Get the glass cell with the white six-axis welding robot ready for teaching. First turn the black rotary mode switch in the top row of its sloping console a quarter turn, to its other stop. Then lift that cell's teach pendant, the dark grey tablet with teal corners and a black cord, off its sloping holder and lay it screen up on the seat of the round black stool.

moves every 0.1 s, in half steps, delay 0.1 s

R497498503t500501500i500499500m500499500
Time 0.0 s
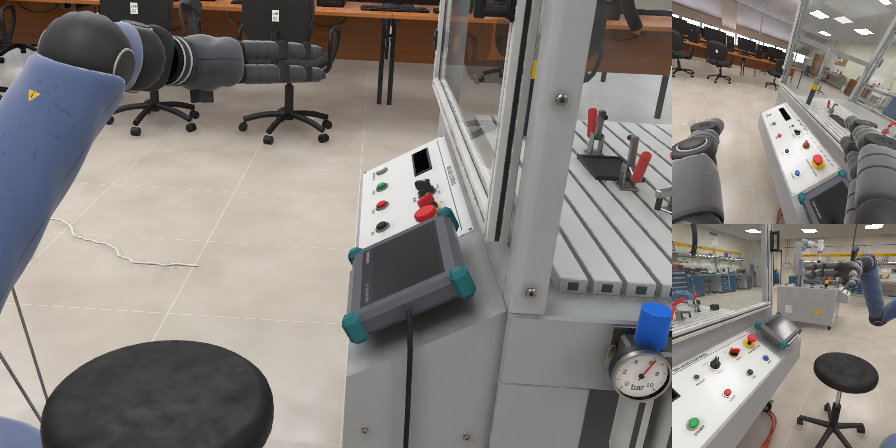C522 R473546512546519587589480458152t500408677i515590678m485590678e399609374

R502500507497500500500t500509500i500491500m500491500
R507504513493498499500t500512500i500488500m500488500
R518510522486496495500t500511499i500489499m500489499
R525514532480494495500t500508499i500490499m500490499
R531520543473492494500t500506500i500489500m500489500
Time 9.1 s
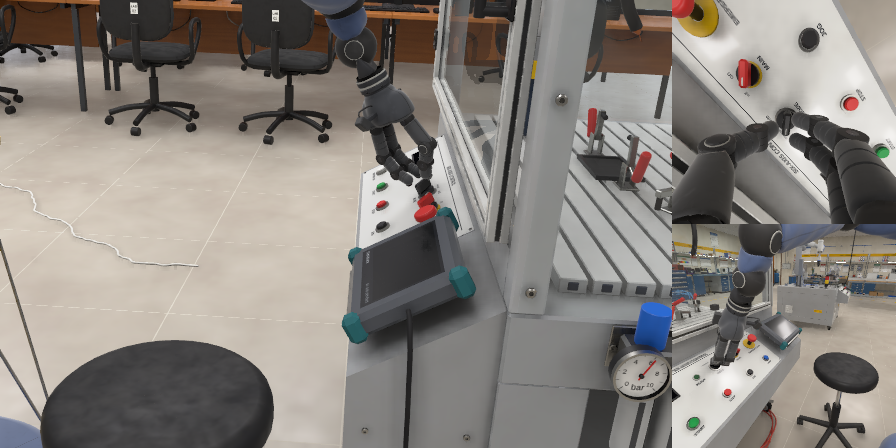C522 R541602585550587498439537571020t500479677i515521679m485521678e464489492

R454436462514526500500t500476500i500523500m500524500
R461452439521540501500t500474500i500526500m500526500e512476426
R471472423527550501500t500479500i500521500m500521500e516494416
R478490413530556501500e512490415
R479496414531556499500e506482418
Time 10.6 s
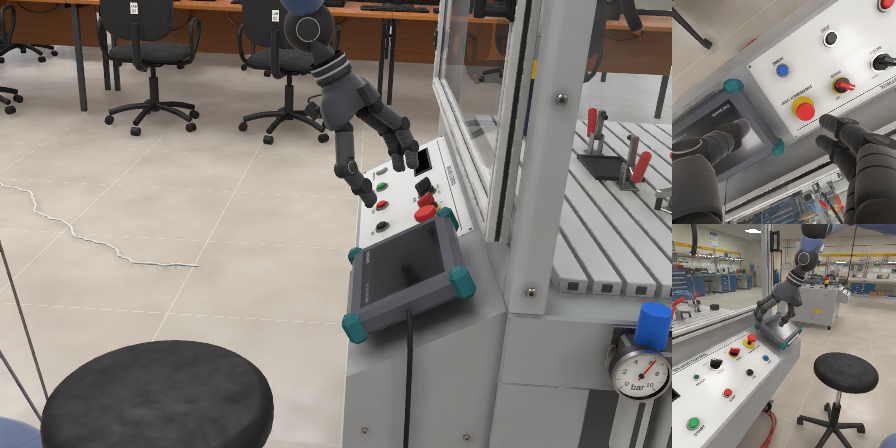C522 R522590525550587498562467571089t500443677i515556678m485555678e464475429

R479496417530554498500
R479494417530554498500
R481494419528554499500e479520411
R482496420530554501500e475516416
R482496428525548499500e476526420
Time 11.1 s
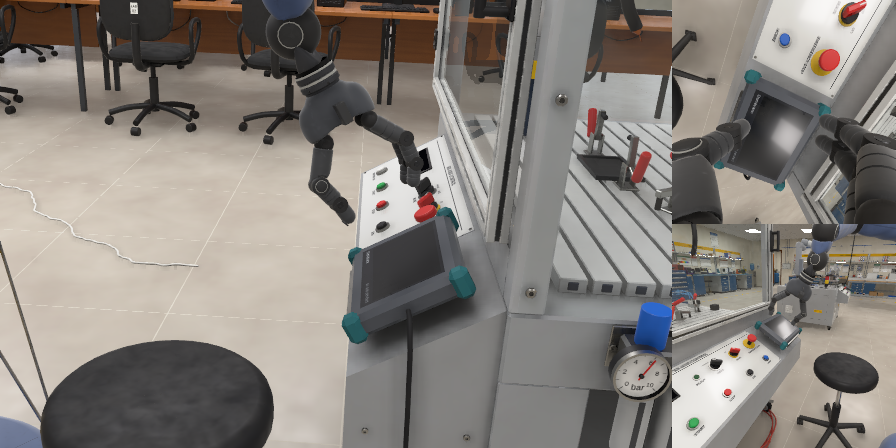C522 R518589503549587498585452523089t500443677i515556678m485555678e459479405

R483498443523540499500e485574423
R489498465514526500500e495614435
R498500476507514501500e499630449
R500500489503506500500e501592476
R500498497
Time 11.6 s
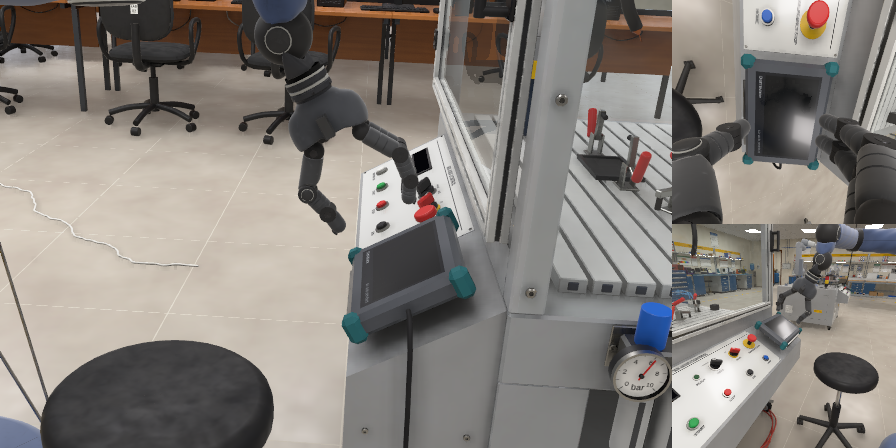C522 R516590493549587499587451497089t500443677i515556678m485555678e456502390

hold
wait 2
R499498501
hold
R499498504
hold
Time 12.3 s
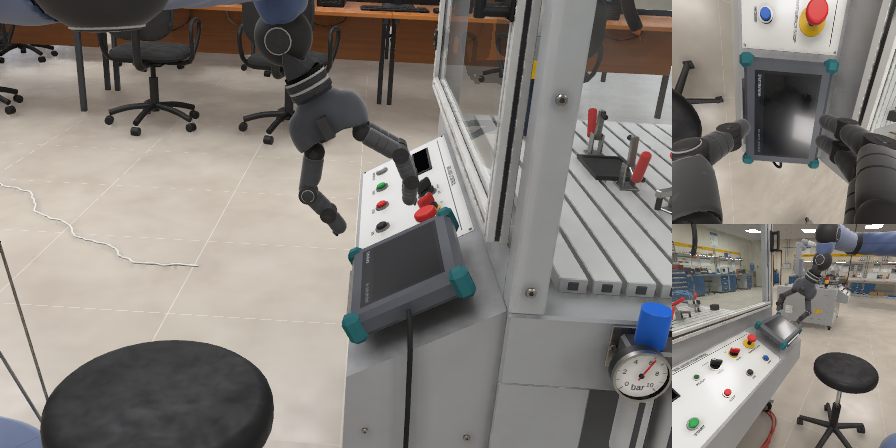C522 R516589493549587498587451498089t500443677i515556678m485555678e456503390

hold
hold
Rt500496500i500503500m500504500
Rt500481499i500519499m500520499
Rt500459493i500542493m500539494
Rt500450485i500547487m500552485
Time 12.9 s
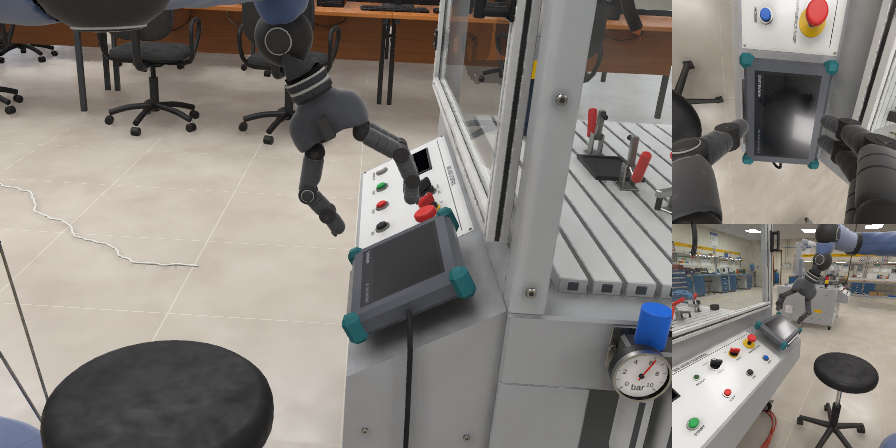C522 R516589493549587498587451498102t500437677i515561678m485561678e457503391

Rt500459481i500542483m500540485
Rt500477486i500526487m500525487
Rt500490492m500511493
Ri500504497
hold
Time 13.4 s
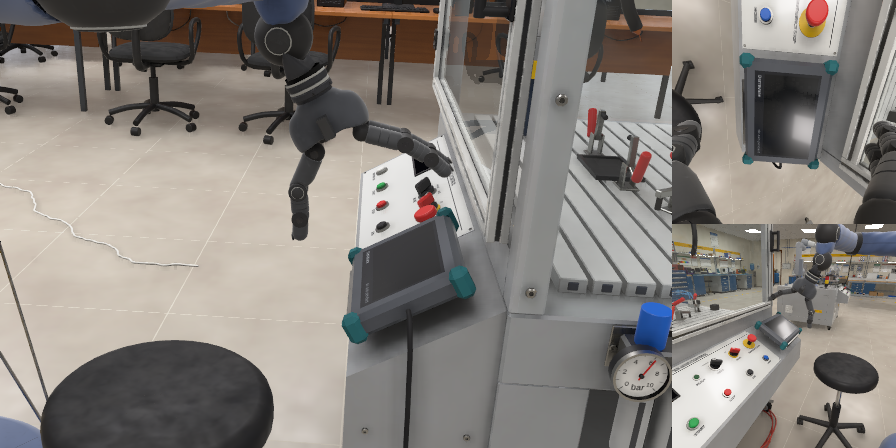C522 R516589493549587498587451498152t500383659i515618661m485617661e457503391

hold
R503506497499500501500t500510509i500491505m500491506e497498494
R510518493500500503500t500512511i500487509m500487509e496492493
R519530485500502503500t500511509i500487508m500488508e494482492
R525538479502502504500t500510508i500492505m500491506e494466497
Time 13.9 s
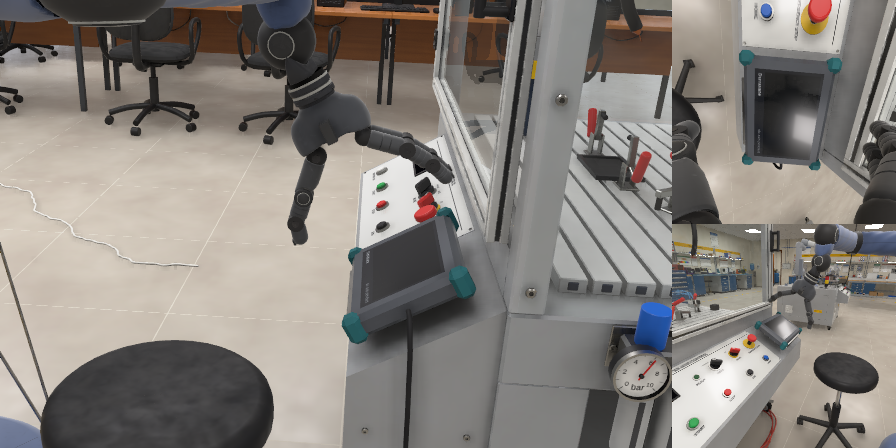C522 R518592492548588498588452498152t500391665i515609666m485608667e456500390

R526544478500502506500t500504503i500494504m500493504e494458500
R526544478500500506500t500504503m500495503e496478499
R525538482502500504500i500497503m500497502e498506496
R522534488t500503502i500499500m500499501
R517526494t500509505i500495503m500494503
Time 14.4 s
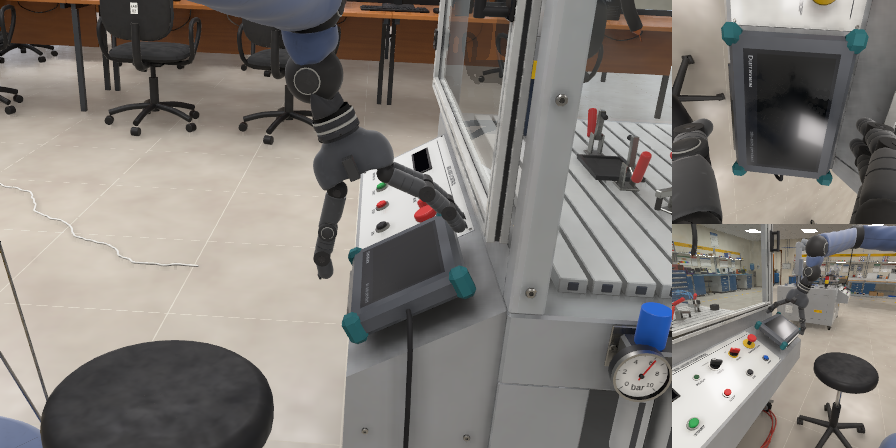C522 R524603487544590497590456497152t500398670i515602671m485600672e456495391

R511522500500500500500t500503502i500497502m500498501
R509516503t500498499i500500501m500501500
R507514501
hold
hold
